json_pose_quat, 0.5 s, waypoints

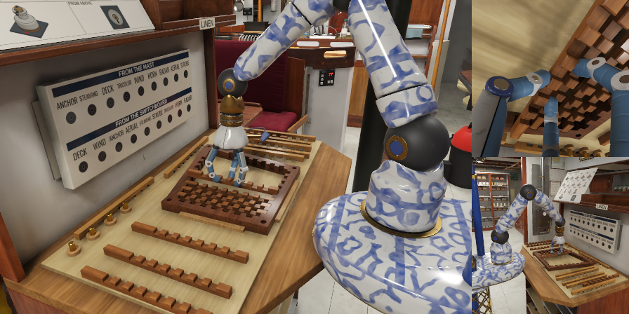R 476 -32 54, 2 10 -99, 0 100 10, 35, tips 0 -8 145, 29 18 147, -29 18 147. Base. Camera 143 677 487, 37 -83 -43, -92 -39 -2
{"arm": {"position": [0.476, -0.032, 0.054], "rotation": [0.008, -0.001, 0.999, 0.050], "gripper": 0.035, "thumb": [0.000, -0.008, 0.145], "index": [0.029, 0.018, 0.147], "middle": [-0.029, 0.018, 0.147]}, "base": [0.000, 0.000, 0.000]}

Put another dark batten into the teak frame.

{"arm": {"position": [0.476, -0.031, 0.043], "rotation": [-0.006, 0.002, 0.999, 0.050], "gripper": 0.020, "thumb": [0.000, 0.001, 0.140], "index": [0.027, 0.011, 0.145], "middle": [-0.026, 0.011, 0.145]}}
